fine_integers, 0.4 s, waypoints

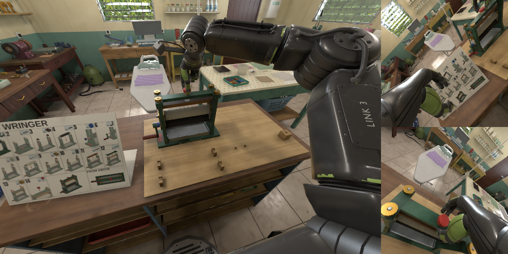R 595 -143 285, -1 -1 -100, 100 -9 -1, 39, tips 15 20 125, 24 74 125, 6 74 125, -10 40 66, -21 39 59. L 352 331 340, 0 0 -100, -97 26 0, 40, tips 14 -20 124, 24 -74 126, 7 -75 125, -10 -40 66, -22 -40 59. Base. Head -16 42. Camera 102 -22 528, 71 -20 -67, -27 -96 0
59465,-14343,28549,-23199,-21123,215,3911,1473,1982,12451,2372,7420,12536,583,7366,12534,-984,3969,6586,-2108,3928,5946,35208,33102,33958,19128,-24857,34,3968,1443,-1964,12391,2370,-7400,12553,663,-7465,12515,-977,-4028,6559,-2155,-3958,5921,0,0,0,-2737,7326

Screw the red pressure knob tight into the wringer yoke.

59603,-14589,28749,-13194,-28474,123,2821,1473,2482,12451,2372,6920,12536,583,6865,12534,-1002,3974,6621,-2082,3924,5946,35256,33164,33924,19110,-24882,7,3986,1452,-1941,12392,2368,-7370,12551,660,-7472,12511,-982,-4025,6545,-2129,-3951,5863,10,31,-2,-2740,7326
